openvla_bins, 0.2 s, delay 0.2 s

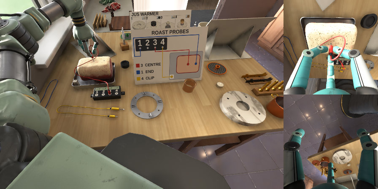R 521 168 241, 0 63 78, -64 -60 48, 142, tips 0 -82 147, 71 41 147, -71 41 147. L -285 -232 687, 0 62 78, 79 -48 39, 17, tips 0 16 147, 14 -8 147, -14 -8 147. Base. Head 25 51. Camera 1417, 0 -63 -78

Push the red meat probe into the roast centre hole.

128 128 128 128 128 128 255 128 128 128 128 128 128 128 128 128 128 128 128 128 128 128 10 128 130 127 127 128 128 130 130 128 128 128 128 128 128
